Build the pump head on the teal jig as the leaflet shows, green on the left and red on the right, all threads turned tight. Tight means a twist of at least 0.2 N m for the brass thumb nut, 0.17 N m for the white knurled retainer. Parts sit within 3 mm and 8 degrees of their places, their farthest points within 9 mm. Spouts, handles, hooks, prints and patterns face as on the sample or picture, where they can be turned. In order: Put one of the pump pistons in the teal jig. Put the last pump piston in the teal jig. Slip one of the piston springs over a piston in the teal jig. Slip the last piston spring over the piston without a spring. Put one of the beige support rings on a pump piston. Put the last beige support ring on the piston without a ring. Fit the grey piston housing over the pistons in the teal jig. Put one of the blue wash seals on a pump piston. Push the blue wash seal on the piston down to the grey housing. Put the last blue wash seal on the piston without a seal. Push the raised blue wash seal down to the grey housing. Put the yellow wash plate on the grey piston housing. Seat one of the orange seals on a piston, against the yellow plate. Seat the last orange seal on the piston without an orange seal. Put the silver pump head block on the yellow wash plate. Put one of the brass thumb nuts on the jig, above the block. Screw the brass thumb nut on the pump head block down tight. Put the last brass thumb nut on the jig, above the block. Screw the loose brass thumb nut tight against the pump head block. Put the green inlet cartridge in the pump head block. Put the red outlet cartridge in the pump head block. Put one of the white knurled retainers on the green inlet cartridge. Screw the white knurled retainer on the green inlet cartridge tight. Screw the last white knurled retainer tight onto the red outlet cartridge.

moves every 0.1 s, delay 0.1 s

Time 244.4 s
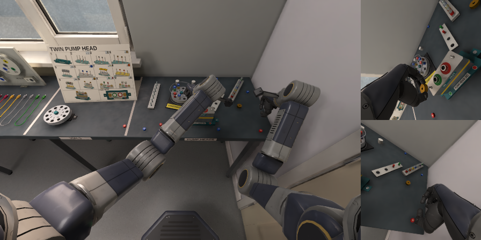C552 R591628361499600499524502597005t517532607i518562608m506543574r491540566l479539559e560624282 L511628375458591506485500401020t515473624i523438625m506438625r490457556l478458551e475608295 E500552

hold
L498503500501500500500
L498507501
L498508501
L499506500
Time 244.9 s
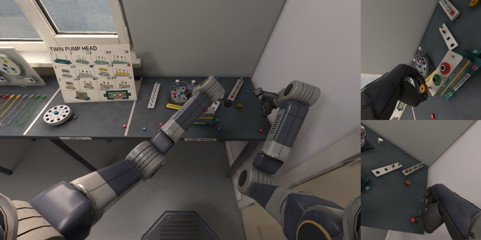C552 R591628361499600499524502597005t517532607i518562608m506543574r491540566l479539559e560624282 L511630376458591507485500401020t515473624i523438625m506438625r490457556l478458551e474608295 E500552

L499506499
L498507499t501490498
L498504499t501492499m500504499
L498504499t502490498i500503500
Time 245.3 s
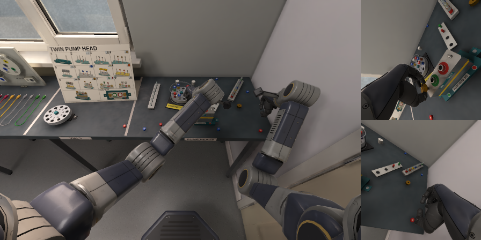C552 R591628361499600499524501597005t517532607i518562608m506543574r491540566l479539559e560624283 L511632376458591507485501401018t514472624i523438625m506440624r490457556l478458551e474609295 E500552

Lt502489497i500503499
Lt502488497i500504499m500505498
hold
L499502499
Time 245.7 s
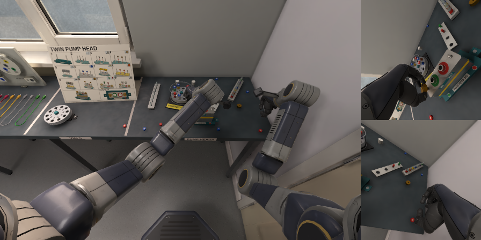C552 R591628361499600499524501597005t517532607i518562608m506543574r491540566l479539559e560624283 L511632376458591507485501401018t514472624i524439625m506440624r490457556l478458551e474609295 E500552

L500501498t503489497i499503499
hold
L500501498
hold
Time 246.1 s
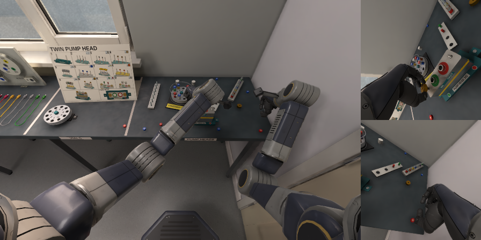C552 R592628361499600499524502597005t517532607i518562608m506543574r491540566l479539559e560624283 L511632376458591507485501401018t514472624i524439625m506439624r490457556l478458551e474609295 E500552

hold
Lt501494499i500502500m500503499
L499501499t500501500i500501500m500501500
Lt500502500i500499500m500499500
Lt500503500i500497500m500497500
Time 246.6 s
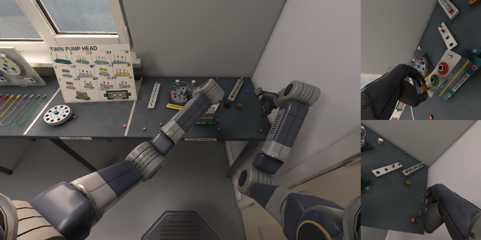C552 R591628361499600499524501597005t517532607i518562608m506543574r491540566l479539559e560624283 L511632376458591507485501401020t514474624i524438625m506439624r490457556l478458551e474609295 E500552

Lt500503500i500496500m500495500
L498500498
Lt501500500
Li500497500m500497501r500501502l500501501
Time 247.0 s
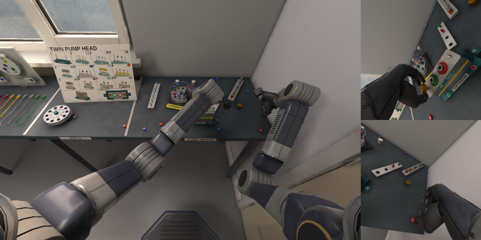C552 R591628361499600499524502597005t517532607i518562608m506543574r491540566l479539559e560624282 L511632376458591507485500401027t514476624i524434625m506435624r490457556l478458551e474609294 E500552

L499499499r500502503l501502503
Lr500503505l501502506
L499499499500500498500t500501500i500498500m500497500r500501506l500501504
L499498499500500495500i500498500r500501504l500500502
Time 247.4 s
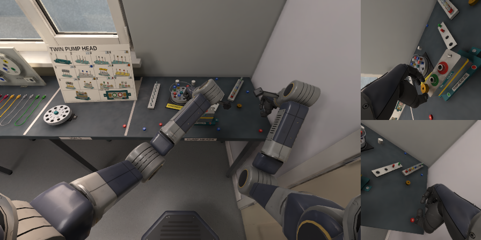C552 R591628361499600499524502597005t517532607i518562608m506543574r491540566l479539559e560624282 L511632376459591507485500401029t515476624i524431625m506432625r490460561l478460556e474609294 E500552

L498499499499500492500m500498500r500500504l500500502
L497499498498500488500r500500502
L496499498498500485500r500500502
L496499499497500484500l501500501
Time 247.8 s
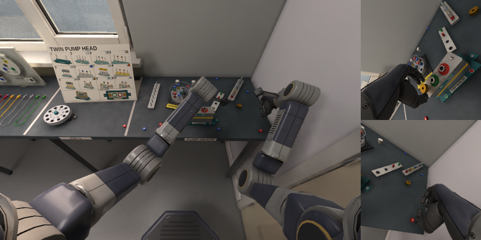C552 R591628361499600499524502597005t517532607i518562608m506543574r491540566l479539559e560624282 L511632375475597504485501401031t514476624i524430625m506430625r490460565l478460558e471612293 E500552

L497499499497500484500r500500501l501500501
L497499499498500485500
L497499498499500489500l500501501
L498499499499500492500
